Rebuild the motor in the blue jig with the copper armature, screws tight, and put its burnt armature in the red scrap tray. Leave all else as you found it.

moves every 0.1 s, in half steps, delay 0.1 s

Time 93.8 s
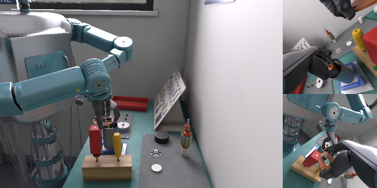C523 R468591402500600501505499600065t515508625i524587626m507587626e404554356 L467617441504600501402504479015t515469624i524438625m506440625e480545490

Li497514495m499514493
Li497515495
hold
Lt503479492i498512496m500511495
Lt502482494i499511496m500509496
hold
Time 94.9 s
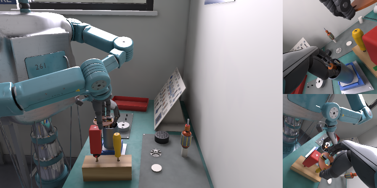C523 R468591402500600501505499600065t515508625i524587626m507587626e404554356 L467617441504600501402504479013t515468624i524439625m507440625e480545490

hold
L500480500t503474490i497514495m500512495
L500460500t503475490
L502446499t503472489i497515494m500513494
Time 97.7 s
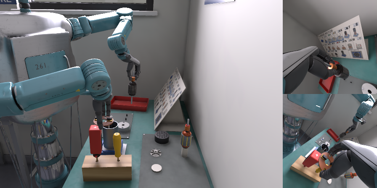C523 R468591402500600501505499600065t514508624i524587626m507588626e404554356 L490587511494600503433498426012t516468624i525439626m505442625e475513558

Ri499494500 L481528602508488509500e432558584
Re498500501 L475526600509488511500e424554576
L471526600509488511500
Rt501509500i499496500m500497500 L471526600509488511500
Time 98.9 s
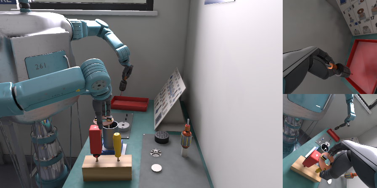C523 R468591403500600501505499600065t515507624i524587626m506588625e404554356 L473606574467593517453499412012t516467624i524438626m505442625e431529591

Rm501497500
Rt500507500 L500496500503500501500
hold
Rm500497500
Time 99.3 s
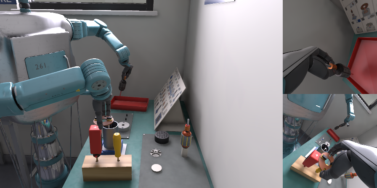C523 R468591403500600501505499600065t515507624i524587626m507588625e404554356 L472607576467593517454500411012t516467624i524438626m505442625e430529592

L501498497
L501510497
L499524498e523494497
L500534500e527494493
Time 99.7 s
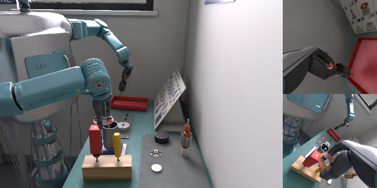C523 R468591403500600501505499600066t514507624i524587626m507588625e404554356 L472608576466593518454500411012t516467624i524438626m505442625e431529591

L500536500
L499536498
L503536497501500502500
L514534492504500509500
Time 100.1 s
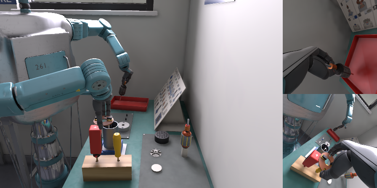C523 R468591403500600501505499600066t514507624i524587626m507588625e404554356 L472617576466592518454500411012t516467624i524438626m505442625e438529589

L527530486507500517500
L537528480512500523500
L538534477514500529500t501475490i497517493m501510495
L541540478514500529500t501474489m501511495
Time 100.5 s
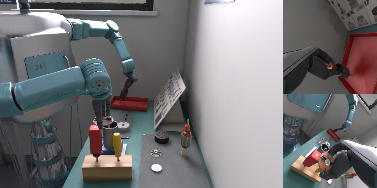C523 R468591402500600501505499600066t514507624i524587626m507588625e404554356 L477623574457587522454500411012t516467624i524439626m505442625e452531582

L543538477513500525500t501473489i497518493
L541540478511500521500
L537544480511500519500m499511495
L530544483508502518500
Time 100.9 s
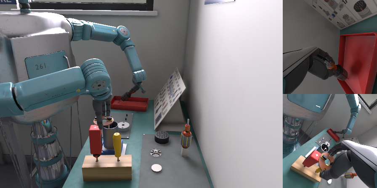C523 R468591402500600501505499600066t514507624i524587626m507588625e404554356 L486632569440574531454500411012t515467624i526439626m507441625e470539565

Rt501508500 L524540485506502515500t502475490i495517493m499511495
L519536489507500512500
L517532493507500510500
L515528494504500509500
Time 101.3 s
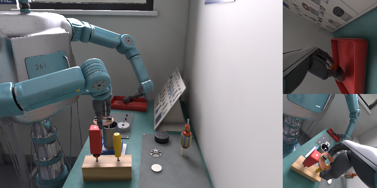C523 R468591402500600501505499600066t515507624i524587626m507588625e404554356 L491640566431563535454500411012t514467624i525439626m506441625e476550550

L511524495503500507500
L507512497
L504502498t504474490
hold
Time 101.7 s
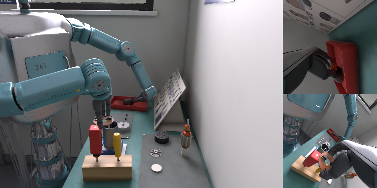C523 R468591402500600501505499600066t515507624i524587626m507588625e404554356 L493645565427557537454499411013t514467624i524439626m506441625e477557542

hold
L502496499500500500500
hold
hold
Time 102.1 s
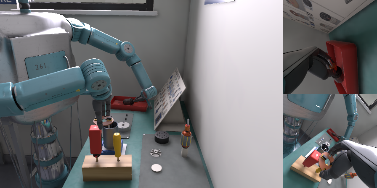C523 R468591402500600501505499600066t515507624i524587626m507588625e404554356 L493645565427558537454499411013t514467624i524439626m506441625e477557542

hold
L502496499500500500500
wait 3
Lt505475490m499510496
L498502501t502488496i498508497m500505498
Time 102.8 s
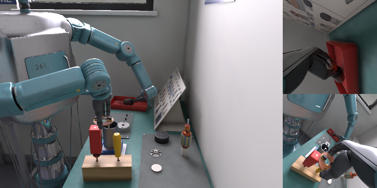C523 R468591403500600501505499600066t515507624i524587626m507588625e404554356 L493645565427557537454499411013t514468624i524439626m507441625e477557542

Lt499500500i500499500m500499500
L499500498t499501500
Lt500502500i500499500m500498500
Lt500502500i500499500m500497500
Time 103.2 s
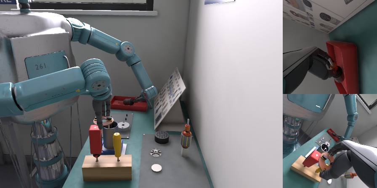C523 R468591402500600501505499600066t515507624i524587626m507588625e404554356 L493645565427557537454499411015t514469624i524437626m506440625e477557542

Lt500506500i500494500m500492500
Lt501509500i500491499m500488500
hold
Li500496500
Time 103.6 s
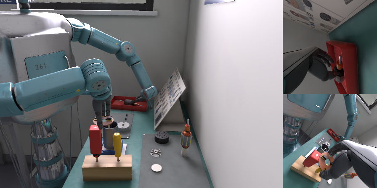C523 R468591402500600501505499600066t515507624i524587626m507588625e404554356 L493645565427557537454499411030t515476624i524430625m506431625e477557542

hold
L502486499499500498500
L507466497
L513440490497502493500
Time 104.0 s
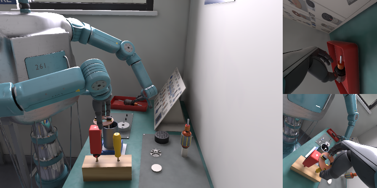C523 R468591402500600501505499600066t515507624i524587626m507588625e404554356 L493643565428558537454500411036t515478624i524428626m506427625e477556543

L515418478492502486500
L511416469485504476500
L501432462479506466500
L493446459474508461500
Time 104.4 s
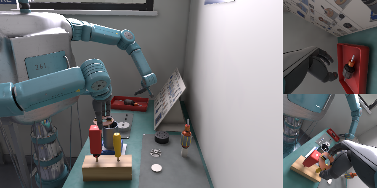C523 R468591402500600501505499600066t515507624i524587626m507588625e404554356 L496627560438571534451499413036t515479624i524428626m506427625e477542554

L491454458472508460500
L493458457472510460500
L494458455474510459500
L494456450472512460500
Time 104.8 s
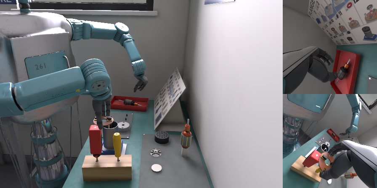C523 R468591402500600501505499600066t515507624i524587626m507588625e404554356 L496618550465591521444498417036t515479624i524428626m506427625e467533569

L497458442473516462500
L503460431475522467500
L512460416478528475500
L521464406484534483500e523492482
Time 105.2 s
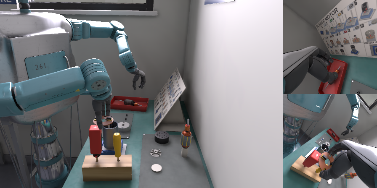C523 R468591403500600501505499600066t515507624i524587626m507588625e404554356 L497609536493600505433499426036t515479624i524428626m506427625e460531577

L527472401492540492500e541490465
L532476401497542497500e547492453
L533478401498542501500e548490449
L535478400500542500500
